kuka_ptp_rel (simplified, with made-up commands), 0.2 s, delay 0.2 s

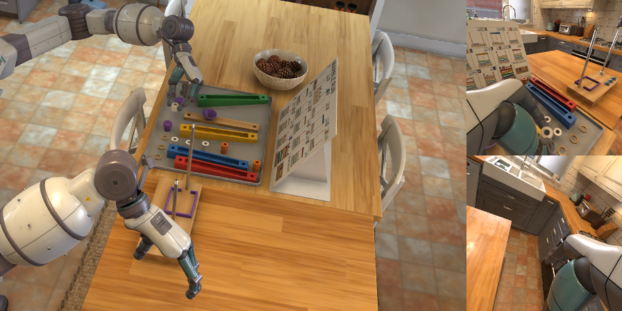R joints 143 65 -73 87 67 -98 43, 777 -553 288, 0 0 -100, 87 -50 0, 119, tips 21 -14 152, 30 130 154, 6 130 155. L joints 112 65 -60 99 116 -68 12, 728 263 110, -30 -49 -82, -86 51 1, 7, tips 22 -39 153, 24 -77 155, 8 -55 85. Torso joints 284. Base. Camera 816 -1384 1345, 6 75 -65, 99 3 12

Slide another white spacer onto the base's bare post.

R: PTP_REL {A1 -0.02, A2 -0.01, A3 -0.01, A4 -0.05, A5 0.00, A6 0.03, A7 -0.02}
L: PTP_REL {A1 3.17, A2 -3.55, A3 -0.20, A4 0.55, A5 -4.14, A6 -0.33, A7 8.12}
L: GRIP(0.0)
L: SET_thumb({thumb_x 0.9, thumb_y -1.6, thumb_z -1.0})
L: SET_index({index_x 0.1, index_y 1.2, index_z -0.4})
L: SET_middle({middle_x 0.0, middle_y -0.1, middle_z -2.6})
